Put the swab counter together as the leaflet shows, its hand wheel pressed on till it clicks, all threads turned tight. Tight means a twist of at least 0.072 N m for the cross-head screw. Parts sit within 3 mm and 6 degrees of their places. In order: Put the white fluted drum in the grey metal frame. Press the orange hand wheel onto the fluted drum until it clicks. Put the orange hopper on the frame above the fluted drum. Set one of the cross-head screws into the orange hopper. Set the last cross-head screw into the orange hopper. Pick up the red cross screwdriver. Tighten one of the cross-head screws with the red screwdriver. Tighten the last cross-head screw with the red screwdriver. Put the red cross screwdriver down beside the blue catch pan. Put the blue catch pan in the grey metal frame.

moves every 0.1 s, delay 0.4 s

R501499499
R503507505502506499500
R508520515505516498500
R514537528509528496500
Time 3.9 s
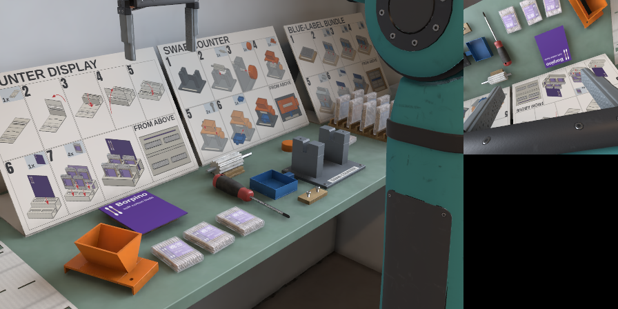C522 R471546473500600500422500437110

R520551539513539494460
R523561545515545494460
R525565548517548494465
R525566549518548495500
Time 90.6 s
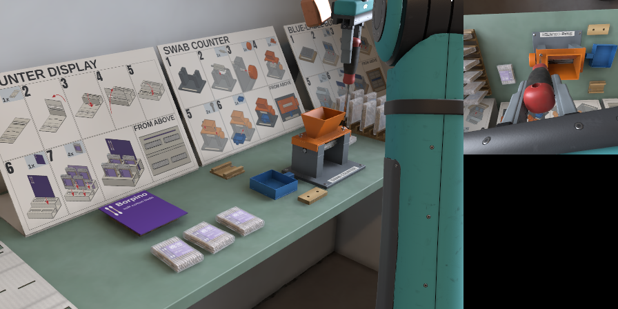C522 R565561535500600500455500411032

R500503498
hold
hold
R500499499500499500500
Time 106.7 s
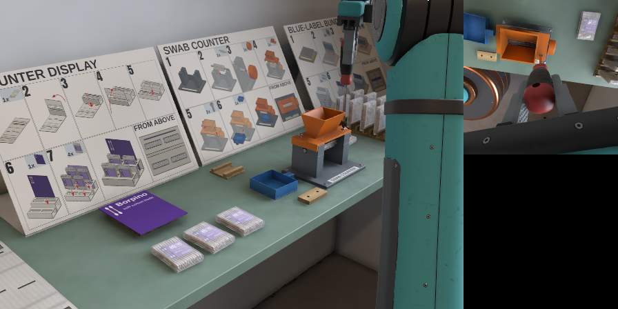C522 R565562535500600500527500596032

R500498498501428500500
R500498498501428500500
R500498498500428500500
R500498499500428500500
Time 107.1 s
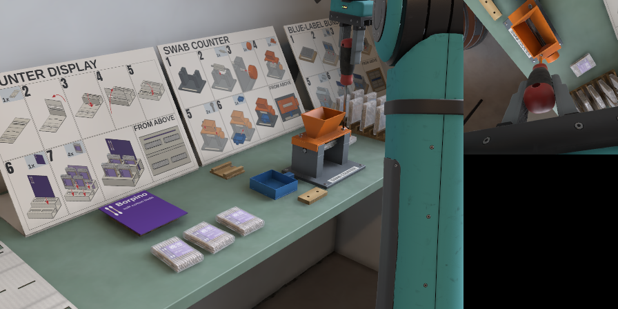C522 R565562535500600500449500586032

R500498499500428500500
R500498499500428500500
R500498499500428500500
R500498499500428500500
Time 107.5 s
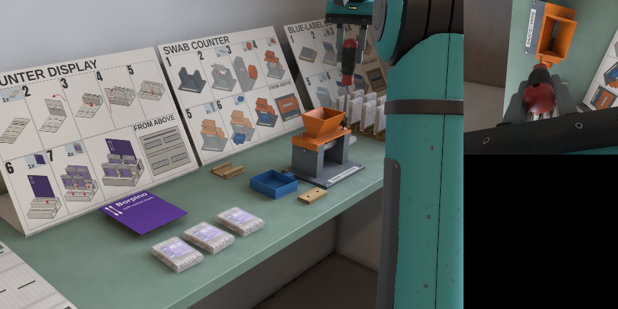C522 R565562535500600500402500522032

R500499499500428500500
R500499499500428500500
R500498499500428500500
R500498499500428500500
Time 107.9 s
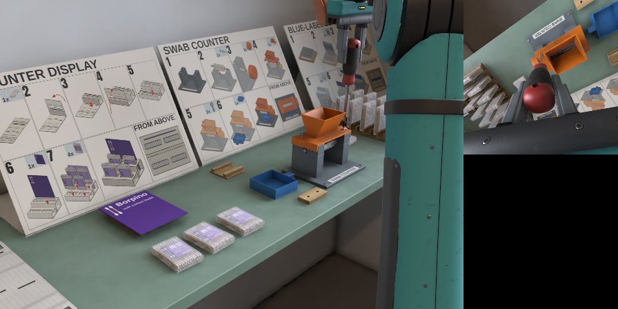C522 R565562535500600500417500444032

R500499499499442500500
R500502498499464500500
R500503499
R500502498500495500500
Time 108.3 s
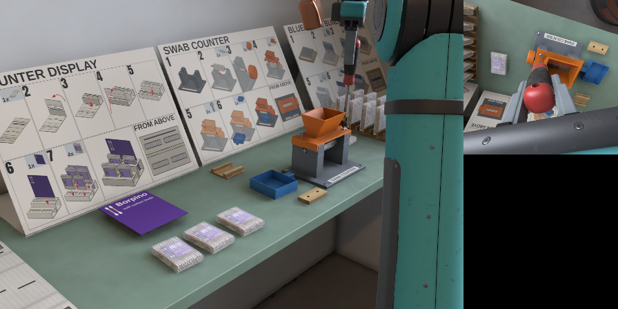C522 R565562535500600501483501401032

hold
hold
hold
R500499499500504500500
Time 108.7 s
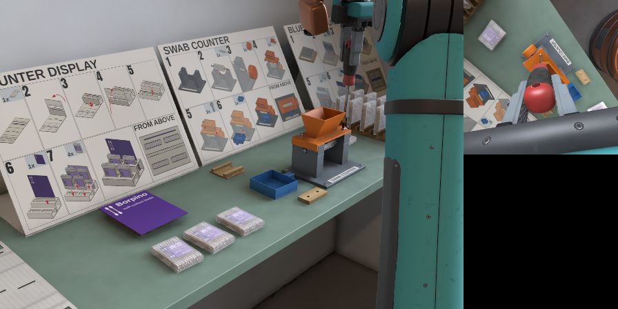C522 R566563535500600500533500406032

R500499499500522500500
R500499499500544500500
R500500498500561500500
R500500498500569500500
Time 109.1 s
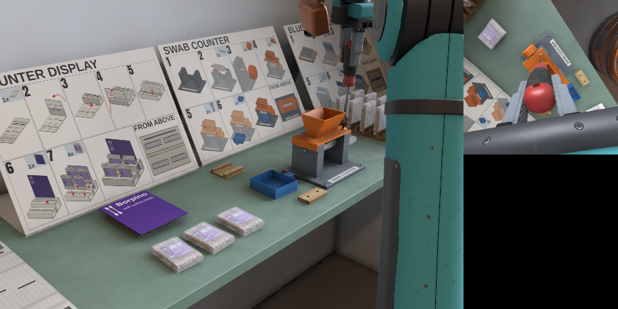C522 R566563535500600500534500406032

R500500498500571500500
R500500498500572500500
R500500498500572500500
R499500498500572500500
